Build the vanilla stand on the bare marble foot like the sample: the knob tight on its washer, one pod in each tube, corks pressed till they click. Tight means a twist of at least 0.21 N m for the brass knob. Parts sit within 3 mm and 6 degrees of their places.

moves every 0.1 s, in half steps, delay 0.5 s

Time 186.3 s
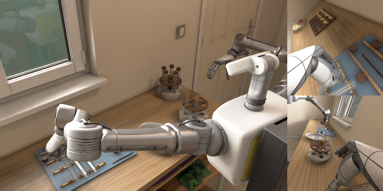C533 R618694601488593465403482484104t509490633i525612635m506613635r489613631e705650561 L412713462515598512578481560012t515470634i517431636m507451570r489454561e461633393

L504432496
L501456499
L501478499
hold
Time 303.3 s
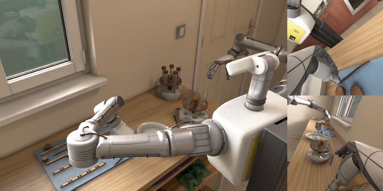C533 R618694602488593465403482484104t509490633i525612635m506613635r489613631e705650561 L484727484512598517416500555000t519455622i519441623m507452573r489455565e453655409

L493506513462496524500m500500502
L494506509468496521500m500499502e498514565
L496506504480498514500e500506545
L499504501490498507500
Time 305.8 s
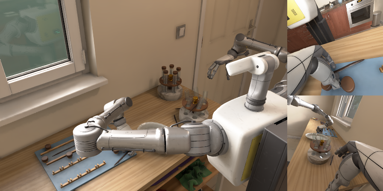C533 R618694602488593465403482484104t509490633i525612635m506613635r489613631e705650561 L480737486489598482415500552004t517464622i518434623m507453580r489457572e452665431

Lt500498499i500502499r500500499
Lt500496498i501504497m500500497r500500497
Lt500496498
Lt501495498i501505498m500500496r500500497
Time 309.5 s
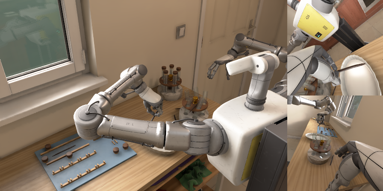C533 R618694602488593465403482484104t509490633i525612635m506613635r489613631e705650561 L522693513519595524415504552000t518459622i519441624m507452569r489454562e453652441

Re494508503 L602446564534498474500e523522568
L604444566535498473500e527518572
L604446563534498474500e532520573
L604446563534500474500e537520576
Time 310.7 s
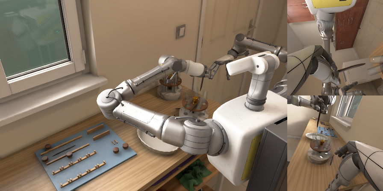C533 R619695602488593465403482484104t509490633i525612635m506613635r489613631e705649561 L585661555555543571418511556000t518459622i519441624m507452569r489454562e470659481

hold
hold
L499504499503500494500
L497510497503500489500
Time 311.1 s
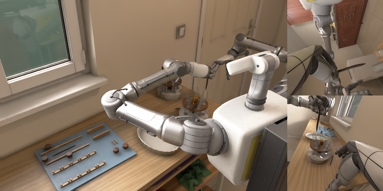C533 R618694602488593465403482484104t509490633i525612635m506613635r489613631e705650561 L587664557556539573418512556000t518459622i519441624m507452569r489454562e472663483

L497520497504500487500
L497528497503500489500
L500540497
L500550497e504542493
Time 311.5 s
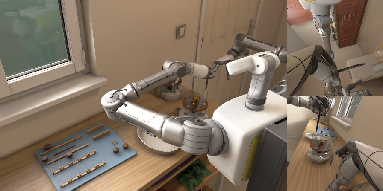C533 R619694602488593465403482484104t509490633i525612635m506613635r489613631e705650561 L587664557556538573418512556000t518459622i519441624m507452569r489454562e472664483

L500560497e501538490
L500568497
L500568497
L500564497
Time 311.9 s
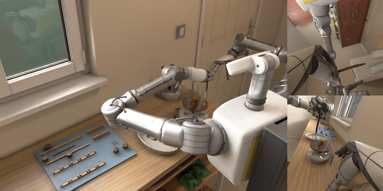C533 R618694602488593465403482484104t509490633i525612635m506613635r489613631e705650561 L587672557559533574419518556000t518459622i519441624m507452569r489454562e472674481

L500548497
L500530497
L499514496
Lt500495498i500503499
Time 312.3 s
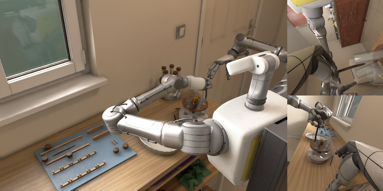C533 R618695602488593465403482484104t509490633i525612635m506613635r489613631e705650561 L587684557559533574419518557000t518459622i519441624m507452569r489454562e473683479

Lt500496498i500502499m500500502r500501501
Lt500497499m499500503r500501502
Lt500497499
Lt500497499m500500502r500500502
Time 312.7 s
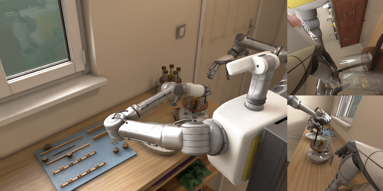C533 R619694602488593465403482484104t509490633i525612635m506613635r489613631e705650561 L587691557559533574419518557000t518459622i519441624m507452569r489454562e474689477

hold
L499496496
hold
hold
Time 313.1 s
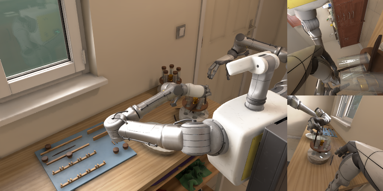C533 R618695602488593465403482484104t509490633i525612635m506613635r489613631e705650561 L587691557559533574419518556000t518458622i519440624m507452572r489455564e473689477

hold
hold
Lt500499499i500502499
Lt500499500i500501500
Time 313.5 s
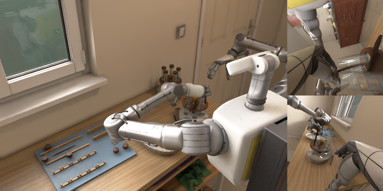C533 R618694602488593465403482484104t509490633i525612635m506613635r489613631e705650561 L587691557559533574419518556000t518458622i519440624m507452572r489455565e473689477

Lt500501500i500499500
hold
Lt500502500i500498500
Lt499505500i499495500m500500502r500501503
Lr500501504
Lm500500502r500501505
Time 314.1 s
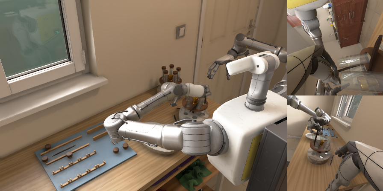C533 R618694602488593465403482484104t509490633i525612635m506613635r489613631e705650561 L587691557559533574419518556000t518458622i519440624m507452572r489455565e473689477

Lm499500502
Lm499500502
Lm500500502r500500501
Lm500500502
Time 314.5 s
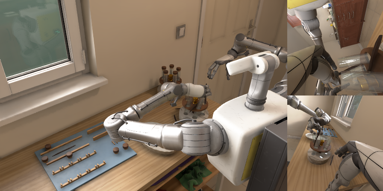C533 R618694602488593465403482484104t509490633i525612635m506613635r489613631e705650561 L587691557559533574419518556001t518462622i519436624m507452574r489456567e473689477

Lm500500502
Lm500500502
Lm500500502
L497490494m500500502
L490474493497496500500m500500502e490476499
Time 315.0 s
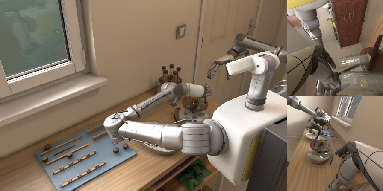C533 R618694602488593465403482484104t509490633i525612635m506613635r489613631e705650561 L587691557559533574419518556004t517464622i518434624m507453578r489456571e473689477

L466468483489488497500e467452476
L428474468477476497500
L398490455469466495500
L384502450463462495500
L381514450462460493500
L384518453462460493500
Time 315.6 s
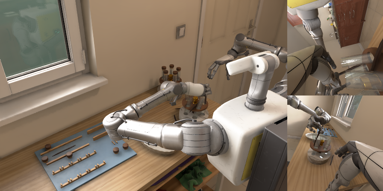C533 R619695602488593465403482484104t509490633i525612635m506613635r489613631e705650561 L584687556556535575417520553004t517464622i518434624m507453580r489456571e470683475

L382520454462458496500
L381518456462458496500
L379518454462458493500
L379518454463458492500
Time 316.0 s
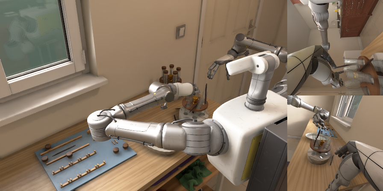C533 R618694601488593465403482484104t509490633i525612635m506613635r489613631e705650561 L560688547538552576408533524004t517464622i518434624m507453580r489456571e457670453

L377520454465458493500
L375522456465456493500
L374522454466456492500
L374520454469454492500
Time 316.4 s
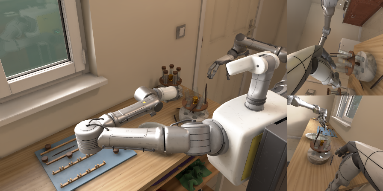C533 R618694602488593465403482484104t509490633i525612635m506613635r489613631e705650561 L535693538519571568408538487004t517464622i518434624m507453580r489456571e452663430

L372520456472452492500e518452433
L372522456474452492500e519456443
L372522456476452490500
L372522453476450490500
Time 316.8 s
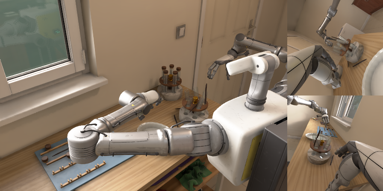C533 R618694602488593465403482484104t509490633i525612635m506613635r489613631e705650561 L509698528506585552420536451004t517464622i518434624m507453580r489456571e453652410

L371522454479448490500
L371522454483448492500
L371522454484448490500
L372522453486446492500
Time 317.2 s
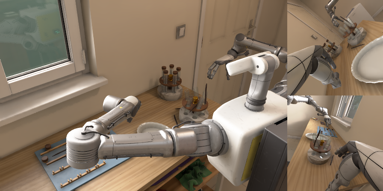C533 R618694602488593465403482484104t509490633i525612635m506613635r489613631e705650561 L479704517497594534448528419004t517464622i518434624m507453580r489456571e457643396

L374522454487446493500
L374524454490446493500
L372524456490446493500
L374524454490444493500
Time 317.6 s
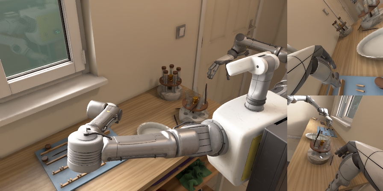C533 R618694601488593465403482484104t509490633i525612635m506613635r489613631e705650561 L453708507495598520483519403004t517464622i518434624m507453580r489456571e460639389

L374524457490444493500
L375524456490446493500
L384526458491450494500e483528528
L395530464491454494500e483532531
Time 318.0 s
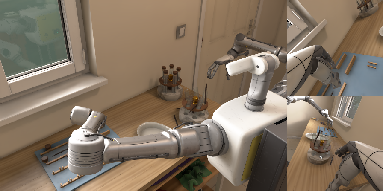C533 R618694601488593465403482484104t509490633i525612635m506613635r489613631e705650561 L430713499495599512517512402004t517464622i518434624m507453580r489456571e461639387

L421538472493464499500e483536531
L452550483494478500500e485538530
L479550493497490500500
L494536500
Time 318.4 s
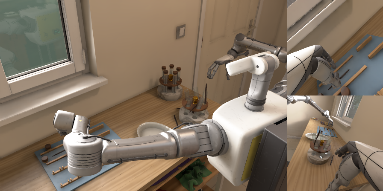C533 R618694601488593465403482484104t509490633i525612635m506613635r489613631e705650561 L405718489499600504553504415004t517464622i518434624m507453580r489456571e459643390

L501520499
hold
hold
hold
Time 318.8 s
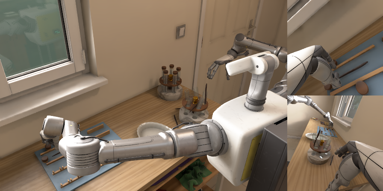C533 R618694601488593465403482484104t509490633i525612635m506613635r489613631e705650561 L393727485501600500567499426004t517464622i518434624m507453580r489456571e457649395

hold
hold
L501498501
L503498503
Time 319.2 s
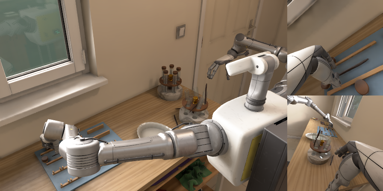C533 R618694601488593465403482484104t509490633i525612635m506613635r489613631e705650561 L393729485500600500568500426004t517464622i518434624m507453580r489456571e456650396

hold
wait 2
L503506497
L503514497
L501526499500498500500
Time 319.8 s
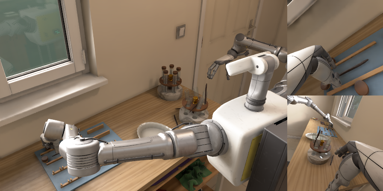C533 R618694601488593465403482484104t509490633i525612635m506613635r489613631e705650561 L393729486500600500568500426004t517464622i518434624m507453580r489456571e456651396

L501534499
L501532499
L503520497
L501508499
hold
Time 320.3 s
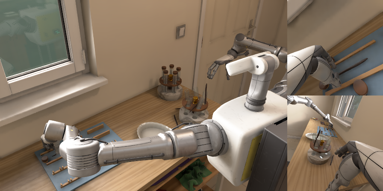C533 R618694601488593465403482484104t509490633i525612635m506613635r489613631e705650561 L393732485500600500568500427004t517464622i518434624m507453580r489456571e456652396

hold
Li500501500
Lt500499501i500502500
L503500497t501496500i501505500
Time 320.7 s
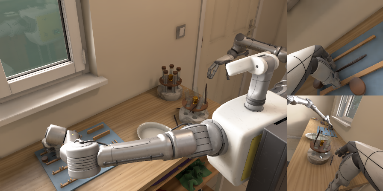C533 R618694601488593465403482484104t509490633i525612635m506613635r489613631e705650561 L393737485500600500568500427004t517464622i518434624m507453580r489456571e456655397

hold
L501498499t501495500i501505500
L501498499t501496500i500505500
Lt501496500i500505500
Lt500498499i500502499
Lt500496498i501504497m500500497r500500498
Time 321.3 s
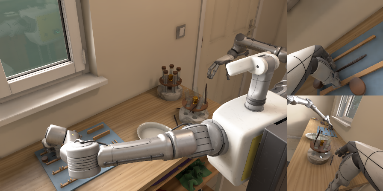C533 R618694601488593465403482484104t509490633i525612635m506613635r489613631e705650561 L393737485500600500568500427000t518462622i519437624m507453580r489456571e456655397

Lr500500497
Lt500494498i501505497m500500496r500500497
L501496499i501505498m500500497r500500497
L501492499m500500497r500500497
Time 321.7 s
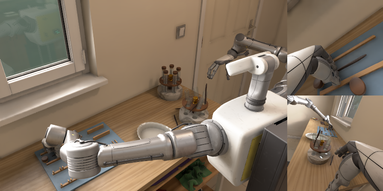C533 R618694601488593465403482484104t509490633i525612635m506613635r489613631e705650561 L393737485500600500568500427000t518459623i519441625m507453580r489456571e456655397

L501484499t500495498m500500497r500500497
L503474500
L503462500t500495498m500500497r500499497
L501458499
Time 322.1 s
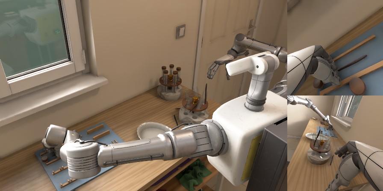C533 R618694601488593465403482484104t509490633i525612635m506613635r489613631e705650561 L393737485500600500568500427000t518459622i519440624m507453576r489456568e456655397

L501464499t500495498m500500497
L501478499500498500500t500495498m500499498r499499499
L501488499
hold
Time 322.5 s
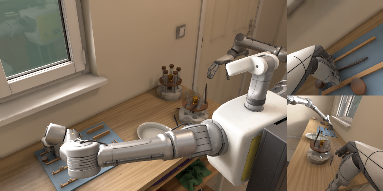C533 R618694601488593465403482484104t509490633i525612635m506613635r489613631e705650561 L393733485500600500568500427000t518458622i520440624m507453573r489456564e456652396

hold
hold
L503478500
L507456504500502503500
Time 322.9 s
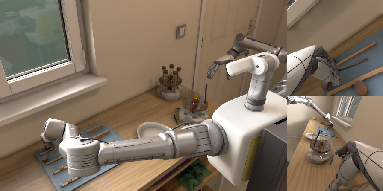C533 R618694601488593465403482484104t509490633i525612635m506613635r489613631e705650561 L393728485500600500569500427000t518458622i520440624m507452570r489455562e456650395

L528428520501506507500
L555412538502512513500
L584416557502518518500
L602434573502522524500
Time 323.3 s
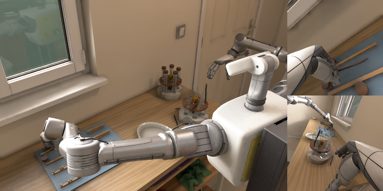C533 R618694601488593465403482484104t509490633i525612635m506613635r489613631e705650561 L393727485500600500569500427000t518458622i520440624m507452570r489454562e457650395

L609452580503524525500
L612458583503524525500e489512526
L614460581503524525500e485520538
L614458581504524527500e482528547
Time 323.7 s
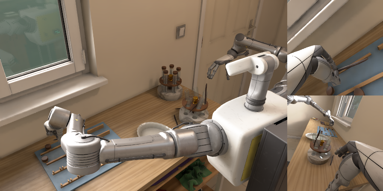C533 R618694601488593465403482484104t509490633i525612635m506613635r489613631e705650561 L402711493492600501563506422000t518458622i520440624m507452570r489454562e458644392

L612458580504526527500e482532561
L614458578503526525500
L617460576503524525500
L618460571503524525500
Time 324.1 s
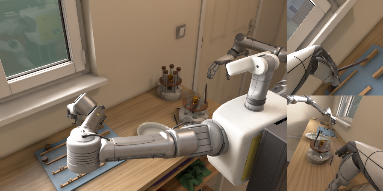C533 R618694602488593465403482484104t509490633i525612635m506613635r489613631e705650562 L427700512471595506545519413000t518458622i520440624m507452570r489454562e457645396

L619458567503526528500
L622458564503526528500e497522606
L623460560503524528500
L625458556503524525500
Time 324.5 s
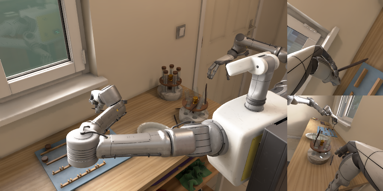C533 R618694602488593465403482484104t509490633i525612635m506613635r489613631e705650561 L447693526457589514527527408000t518458622i520440624m507452570r489454562e453652409

L626460551503524525500
L628460547502524527500e525504620
Re496500504 L628460542503524528500e532494621
L630460539504526527500e539488620
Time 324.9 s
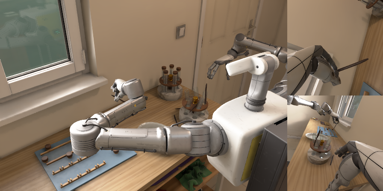C533 R618695602489593465403482484104t509490633i525612635m506613635r489613631e705651561 L471684541443579524504532405000t518458622i520440624m507452570r489454562e452657430

Re496490504 L632458534503526525500e550480614
L630464530503524525500e562480614
L630462527503524525500e566472607
L632458526503524525500e573466603
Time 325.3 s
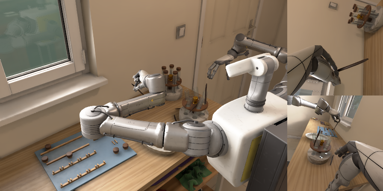C533 R618695602489593465403482484104t509490633i525612635m506613635r489613631e705652561 L497676551434566536482532407000t518458622i520440624m507452570r489454562e457659455

L632462520503524525500e578460594
L633460519503524525500
L633464519503524525500
L632460520503524525500e594452570
